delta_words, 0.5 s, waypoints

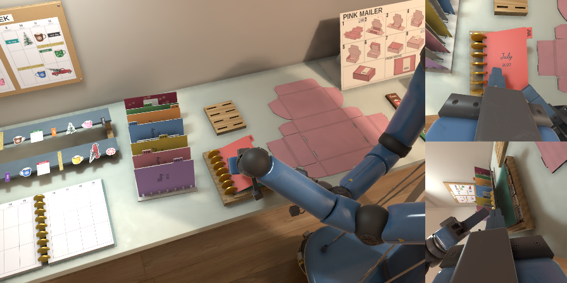R 202 965 687, -82 20 54, 31 95 11, 1. L 112 944 698, -9 82 56, 99 0 16, 0. Base. Camera 1035, 2 77 64, 100 -3 0

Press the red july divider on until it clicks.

R left 2 near 1 tipaway 0 close 1 L left 5 down 17 away 19 tipaway 0 open 1 B501500500
